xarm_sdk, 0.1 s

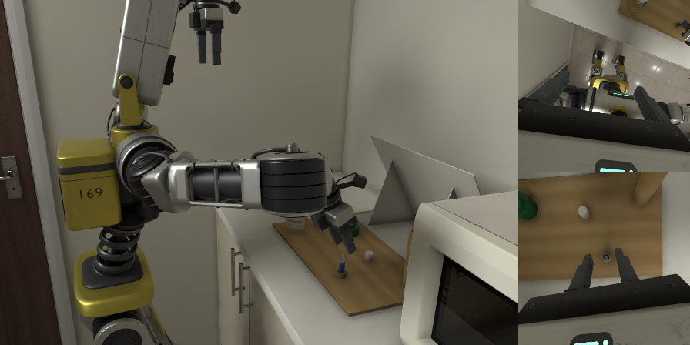R 450 -258 1005, 44 1 -90, 3 -100 0, 38. L 256 112 1405, 0 0 -100, 0 -100 0, 110. Base. Camera -68 -926 1428, 39 87 -30, 91 -41 1
right.set_servo_cartesian([450.2, -257.5, 1005.0, 179.8, -25.9, 2.0])
right.set_gripper_position(295)
left.set_servo_cartesian([256.0, 112.4, 1405.4, 179.8, -0.1, 0.1])
left.set_gripper_position(850)
base.move(0.0, 0.0, 0.0)

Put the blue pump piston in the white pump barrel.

right.set_servo_cartesian([450.2, -257.6, 999.6, 179.8, -25.8, 2.0])
left.set_servo_cartesian([256.0, 112.4, 1405.5, 179.8, -0.1, 0.1])
